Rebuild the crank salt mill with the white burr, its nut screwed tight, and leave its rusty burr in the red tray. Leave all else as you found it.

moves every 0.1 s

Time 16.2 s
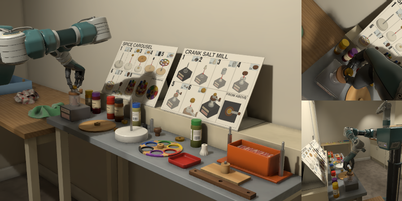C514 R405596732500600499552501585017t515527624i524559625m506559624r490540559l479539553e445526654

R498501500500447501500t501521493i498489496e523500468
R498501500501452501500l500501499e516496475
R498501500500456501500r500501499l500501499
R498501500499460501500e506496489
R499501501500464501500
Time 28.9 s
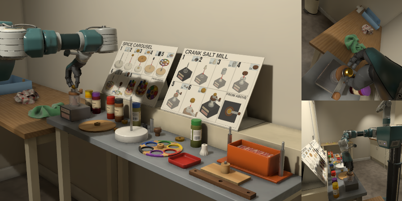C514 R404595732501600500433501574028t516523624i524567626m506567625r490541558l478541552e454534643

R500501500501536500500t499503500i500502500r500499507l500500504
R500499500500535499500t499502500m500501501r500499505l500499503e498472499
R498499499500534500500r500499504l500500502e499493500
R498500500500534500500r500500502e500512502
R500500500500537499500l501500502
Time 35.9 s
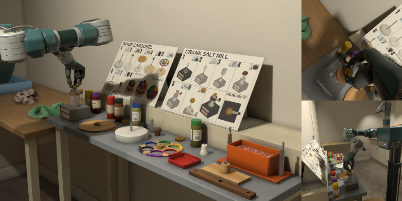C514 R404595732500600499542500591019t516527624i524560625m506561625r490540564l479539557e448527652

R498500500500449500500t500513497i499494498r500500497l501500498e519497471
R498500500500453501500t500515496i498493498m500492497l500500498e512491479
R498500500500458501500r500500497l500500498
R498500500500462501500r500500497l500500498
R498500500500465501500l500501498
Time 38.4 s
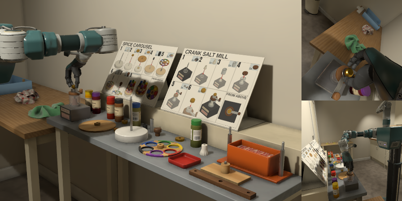C514 R404595732500600500432501573029t516523625i524566626m506567625r490541559l478541553e454535643

R500500501500535500500m500502500r500499506l501498506
R500499500501534499500
R499500499501533499500r500499504l501499504e494475502
R498499499500532500500e498497502
R499500500500534500500t500502499e503520502
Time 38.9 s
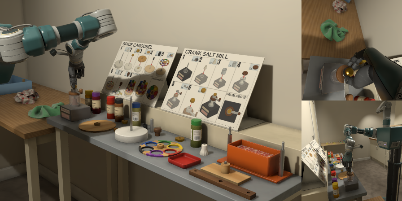C514 R404595732500600499484501599028t515525625i523568626m506568625r490540565l479539559e452518643

R500500501500543499500t500501500e501533508
R500499501501553499500
R499499501501558499500
R498498501500559498500
R499499500500559498500e468507540
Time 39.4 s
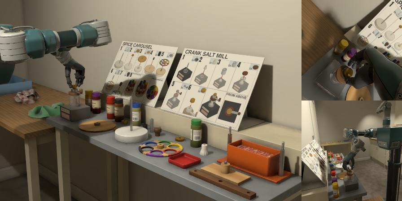C514 R405595732499600500570500571028t515525625i523568626m506568625r490540565l479539559e446529654

R499499499500554499500t500502499i500496499m500497500r500500501l500500501e467500536
R499500498499533499500i500494499m500495500
R499500498499511499500i500495500
Rt501500500i500497500m500495500
Ri500496500m500499500
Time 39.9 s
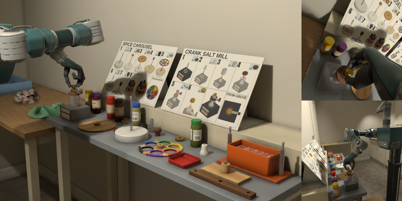C514 R405595732500600500592500540022t515525624i524562625m506563626r490540566l479539560e437529663

Ri500495500m500501500
Rt499502500i500501500m500499500
R498500500499495500500t500507499i499499499m500496499r500500499l500500499
R498500500499475500500r500500497l501500497
R499500501500455501500t500507498i499497499m500496498e526494472
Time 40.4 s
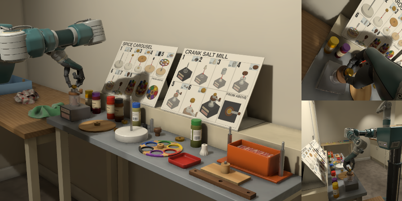C514 R404595732500600499581500559020t516527624i523561625m506563626r490540564l479539558e439528661

R499500500500445501500t500507498i500496499m500495498r500500497l501500497
R499500500500444501500t500509498r500500497l500500497e529496462
R498500500500446501500t499511498i500496499m499495498
R498500500500450501500t499512497i499495499m499494498r500500497l500500498e516492474
R498500500500455501500t498513496i499495498r500500497l500501498
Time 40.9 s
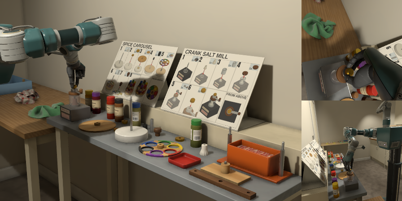C514 R404595732501600499500501600018t517528624i524560625m506562625r491540560l479539554e452525645

R499499500501461501500e506496489
R499500501501464501500m500493497r499501498l500501498
R499499501501465501500t498512497
R498499501500465501500e503532500
R498499501500464501500t498513497i499496499m500494498r500501499l500501499
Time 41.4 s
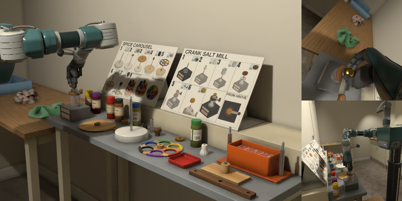C514 R404595732501600500441501580018t517527624i523560624m506561625r490541557l478540552e454530642

R498499501500462501500
R498499501500456501500
R497499501499450501500t497513497m500495498r500502499
R497499501499445501500
R497499500499443501500e465506542
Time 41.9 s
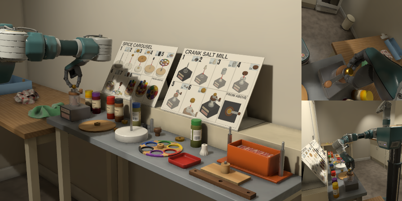C514 R404595731501600500400501510018t517527624i523560625m506561625r490543556l478541551e447543652

R497498500499442501500
R497498500499442501500
R497498500499442501500t496512496l500501500
R497497500499446501500e450491537
R496497500499465500500
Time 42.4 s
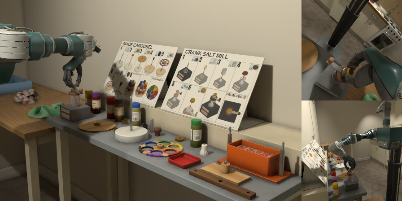C514 R404595731500600500436500423018t516528624i523560625m506562625r490543556l478542551e425542672

R496498499499485500500
hold
hold
R495498500
R495496500
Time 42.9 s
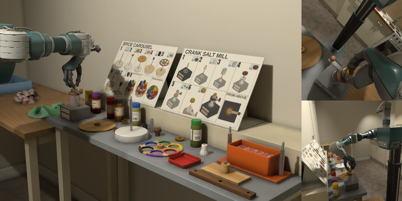C514 R404595731500600500440500420018t515528624i523560625m506562625r490543556l478542551e422541674

R496494500
R496493500
R497494499t498511497m500492497
R498494499t499509498i500497499m500492497
R499494499t500506499i500498500m500493497
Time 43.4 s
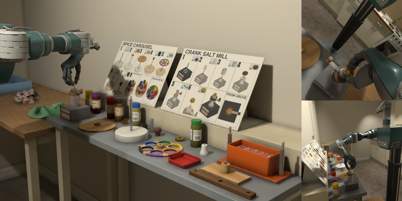C514 R403592732500600500441500420018t513528624i523560625m506563626r490543556l478542551e422540674

hold
Rt501507498
Rt501508498i500499499
hold
hold
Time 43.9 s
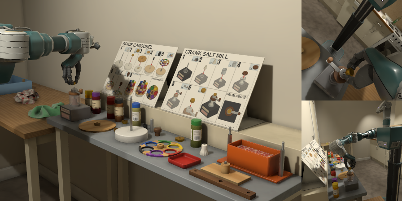C514 R404592732500600500440500420018t514528624i524560624m506563625r490543556l478542551e422539674

hold
R499494498500504500500t501509498i499498499
R499489496500508500500t501510498i499497499m500492497
R500491494500513500500
R500496492500517500500t501510498
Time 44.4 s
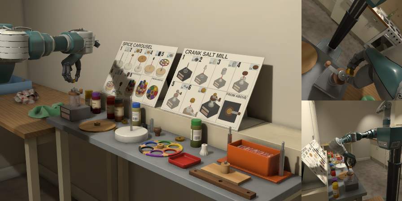C514 R404589731500600500433500426018t514528624i523559624m506562625r490543556l478542551e426539672

R500499492500520500500e523502483
R500499492501521500500e524502483
R500500492500520500500t500511497e522503481
R499500492500520500500t501513497i499496500m499492497e521503481
R499500492500520500500t500511498i500497500
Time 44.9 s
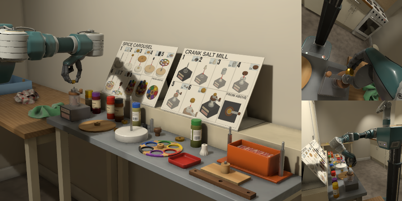C514 R404589726500600500409500458017t515528624i523560625m506562625r490543556l478542551e438540663

R499500493500520500500t500509498m500493497
R500500493500520500500m500492497
R500500493501520500500
R499499492501520500500t500510497i499497499e518499477
R499499492500520500500
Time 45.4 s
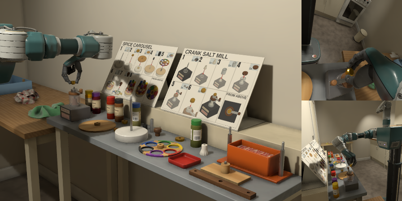C514 R405589723500600500401500489018t515528624i524559625m506562625r490543556l478542551e448541651

R499499493500520500500
R499500494500520500500
R499500493500520500500
R500500493500520500500
R500500493500520500500e511492480
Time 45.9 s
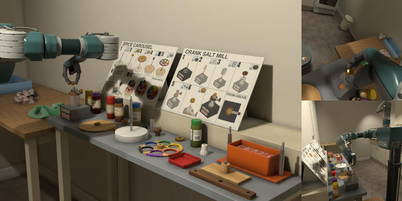C514 R405589720500600500403500525018t515528624i523559625m506562625r490543556l478542551e455540640

R499499493500520499500e510492480
R499499493500520499500e509494480
R499499493501520500500e508493481
R499500493501520500500
R499500493500520500500t501511498
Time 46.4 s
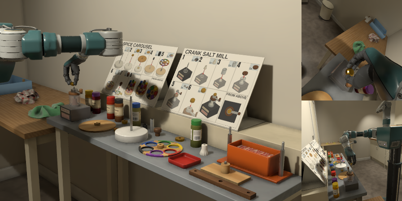C514 R406589716500600500420500560018t515528624i523559625m506562625r490543556l478542551e460536630

R499499493500520500500
R500500493500520500500t501511497
R500499493500520499500i499496499
R499499493500520499500t501512496m500491496e502485490
R499499493500520500500i499495498e501484491
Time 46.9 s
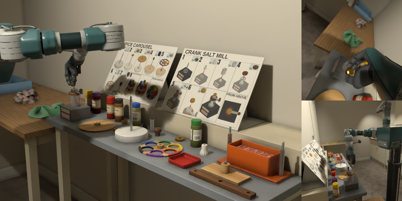C514 R406589712500600500446500584017t516528624i523559625m506562625r490543556l478542551e462530624

R499500493500520500500e501488492
R499499493500520500500t500512497e500494495
R499500493500520499500t500511497i499497499m499492497
R499500493500520499500t500513497i499496499
R499499494500520500500
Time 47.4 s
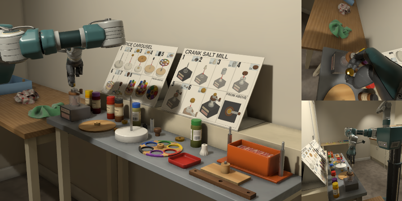C514 R407589709500600500479500598017t516528624i523559625m506562625r490543556l478542551e462526621

R499499494500521500500
R499500493500521500500t500512497
R499500493500520499500t499511498i500496499
R499501493499520499500t499512497
R498503493499520500500t499510498
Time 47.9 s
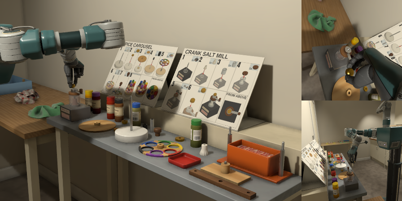C514 R407589705500600500515500599017t515528624i524559625m506562625r490543556l478542551e462527623

R498506493500520500500t500510497i499497499e498503509
R499511493500520499500e498505511
R499517493500519499500m500493497e497511513
R499531495500515499500e498521512
R499545496500510499500
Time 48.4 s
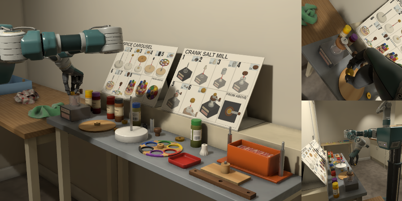C514 R407600702500600500545500590017t515528624i523559625m506562625r490543556l478542551e460533629

R499554498500505500500e496534508
R498556498e496535504
R498554499t500512497i500496499m500492497e495533503
R498548499t500513497e494531502
R498536500e495522502
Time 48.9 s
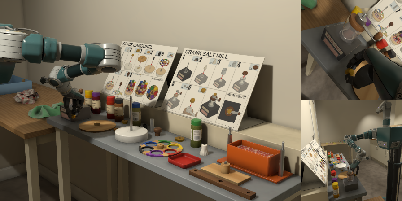C514 R407626702500600500547500588017t515528624i524559625m506562626r490543556l478542551e458550632

R499524499i499496498
R499511499
hold
hold
Rt499508498i499498500m500493497
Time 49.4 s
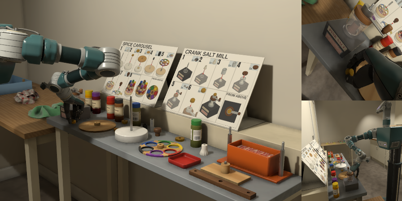C514 R407631702500600500547500588017t515528624i524559625m506562626r490543556l478542551e457554632

R499500500
R499500501
hold
hold
R499499500
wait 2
R499501500
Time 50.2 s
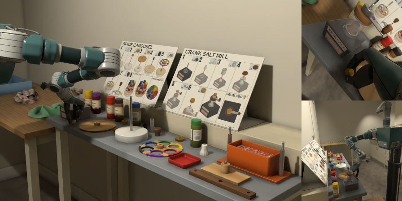C514 R407631702500600500547500588018t515528624i523559625m507562625r490543556l478542551e457554632

R499503500
R499505500
R498505500
R498505500
R498505500
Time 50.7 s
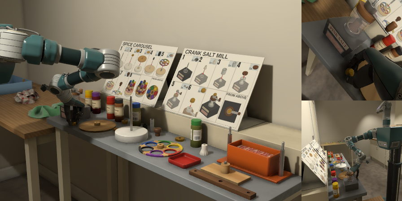C514 R407633702500600500547500588018t515528624i523559625m507562625r490543556l478542551e457555632

R499504500
R499499500t500510498
Ri500498499
hold
hold
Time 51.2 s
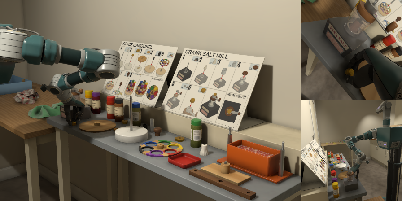C514 R407633702500600500547500588018t515528624i523559625m507562625r490543556l478542551e457556632

hold
hold
Rt500506499i500499500m500496499
R499500500500501500500t500501500i500499500m500499500
Rt500499500i500501500m500501500
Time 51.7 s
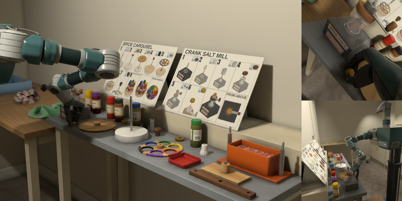C514 R407633702500600500548500588019t515527625i524559625m507562626r490543556l478542551e457556632

Rt500499500i500502500m500502500
Rt500498500i500503500m500502500
R499498499t500501500i500500499m500499500
R499490500t500497500i500504500m500503500
R499480500t500499500r500499502l500499501
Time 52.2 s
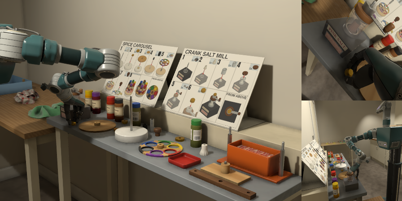C514 R408632702500600500548500588023t515525625i524562624m507564626r490543556l478542551e457555631

R499467500t500493500i500510501m500509500r500498504l501498503
R498457500t500489500i500514501m500513500r500499503l501497504e504472501
R498449501t500485500i500518501m500516500r500499506l500499504e505466500
R498446501t500483500i500518500m500517500r500499505l500499503e504466498
R499445501t500489500i500513500m500512500r500500504e503465497
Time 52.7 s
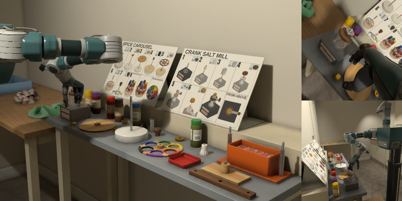C514 R407607702500600501548500588064t515506625i524586626m507586626r490540563l478539556e460542631

R499446503499501500500i500507499r500500502l501500502
R497453516499505500500r500500502
R496464531500510499500l500500502
R495480545500514499500l500500502
R495493551500516499500e475495546
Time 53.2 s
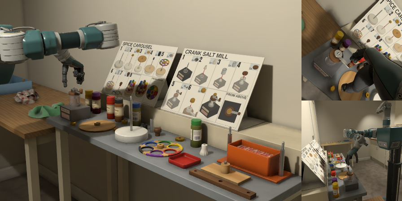C514 R407589713500600500558500581072t515503625i524590625m507590626r490541565l478539559e455530640

R495499550500516500500
R495500543500515500500
R497505528501510499500
R498508515501505499500
R499507505
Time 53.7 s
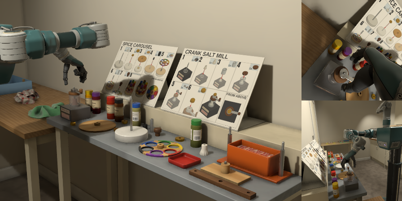C514 R405591732500600499574500567072t515503625i524590625m507590626r490541566l478539559e444531656

R499503501500501500500
hold
hold
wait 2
R498506500t500499500i500498501m500499500
R498513500t500505500i500496500m499497499l500500499
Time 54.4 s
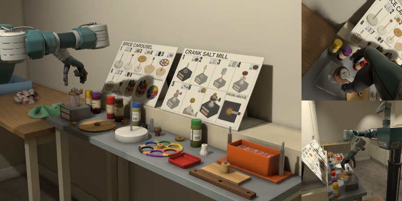C514 R405592732500600499575500567072t515503625i524590625m507590626r490541566l478539559e444532657

R498520500t500500499i500499500m499500500l501500500
R499523500t500504500i500498500m500498500
R498524500t500499500i500502500m500501500l500500501
R498522499501500500500t500503500i500497500m500497500e499509501
R498518499t500504500i500496500m500495500e499506501
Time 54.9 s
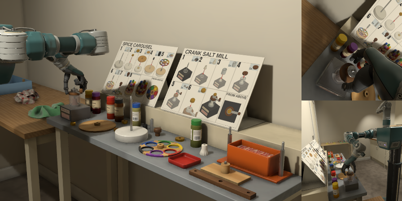C514 R405604732500600500575500567067t515506625i524588625m506588625r490541566l479539560e443538657

R499513500i500495500e499508500
R499507500t500504500i500495500m500495500e499507500
Rt500504500i500495500m500495500e500501500
Rt500499500i500495500m500495500
Ri500495500m500495500
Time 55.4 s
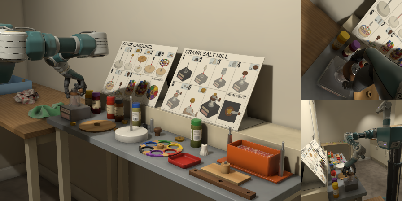C514 R405608732500600500575500567054t515510625i524580626m506580625r490541566l478539560e443540658

Ri500495500m500499500
Ri500495500
Rt500501500i500499500m500499500
Rt500510500i500496499m500495499r500500499l501500499
Rt501519499i499492499m500491498r500500497l501500497
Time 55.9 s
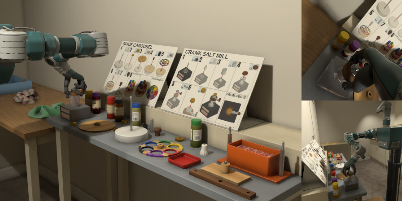C514 R405607732500600500575500567053t515509625i524576626m506577625r490541565l479539560e443540657

Rt501523497i499489498m500489497
Rr500500497l501500497
Rt501523497i499487498m500488497r500500497l500500498
R499498500l500500498
R499490500t502522497r500500497l500500498
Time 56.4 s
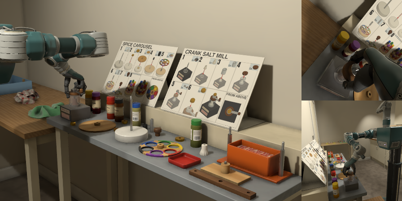C514 R405607732500600500575500567050t515511625i524575626m507576625r490540561l479539555e443540657

R499480500
R498466500r500501497l500501498
R498456500
R498452500e501474498
R499456500r499501498l500501498e500475498
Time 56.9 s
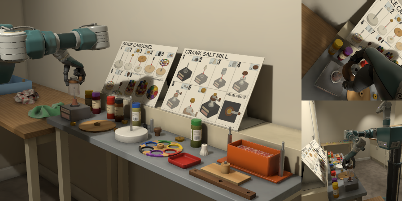C514 R405590732500600500575500567050t515511625i524575626m507576625r491541558l479540553e444531656

R499466501e499481499
R499478500e499488499
R499488500
hold
hold
